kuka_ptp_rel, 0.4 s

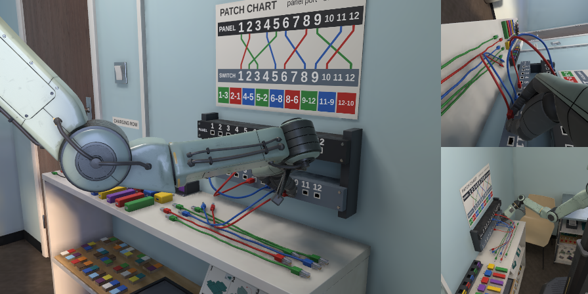R joints -43 33 64 59 -81 -132, 439 595 123, 18 70 -69, -93 35 11, 2, tips 18 41 149, 22 70 150, 9 53 77, -13 51 69. Torso joints 685. Base. Camera 698 -254 411, -45 87 -20, 89 45 0

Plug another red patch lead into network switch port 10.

PTP_REL {A1 -0.19, A2 3.75, A3 -5.49, A4 -0.66, A5 -3.25, A6 -3.20}
GRIP(0.0)
